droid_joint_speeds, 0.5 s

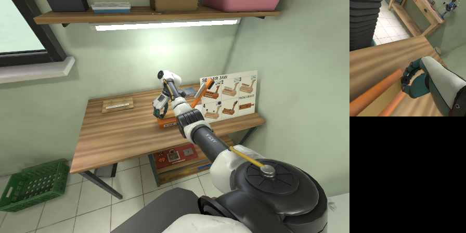R joints 57 17 47 48 -112 -98, 562 -292 884, 0 1 -100, -14 99 1, 18, tips 15 30 124, 24 63 125, 6 63 125, -10 42 56, -22 42 51. Torso joints 348. Base. Head -34 45. Camera 78 -50 1449, 56 -39 -73, -56 -83 2

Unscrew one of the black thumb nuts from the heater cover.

[-0.24, 0.07, 0.43, 0.15, 0.13, 0.50, 0.79, -0.003, -0.040, 0.013, 0.003, 0.018, 0.006, 0.000, 0.021, 0.007, 0.000, 0.000, 0.000, 0.000, 0.000, 0.000, 0.000, 0.000, 0.000, 0.000, 0.00, 0.00]
